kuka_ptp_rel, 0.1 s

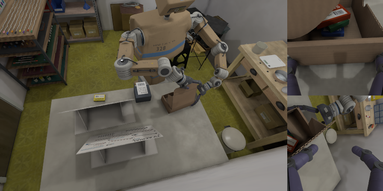R joints 102 36 -84 99 -50 15 110, 469 -50 262, 22 72 -66, 50 50 71, 64, tips 0 -41 146, 0 40 147. L joints 68 22 -86 61 -45 35 124, 440 30 18, -11 -84 -53, -99 13 1, 126, tips 0 77 144, 0 -71 146. Torso joints 510. Base. Camera 742 -609 973, -43 29 -85, 49 87 6

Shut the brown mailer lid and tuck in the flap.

R: PTP_REL {A1 -1.01, A2 0.18, A3 0.47, A4 3.17, A5 0.14, A6 -1.94, A7 2.07}
R: GRIP(64.3)
L: GRIP(117.2)
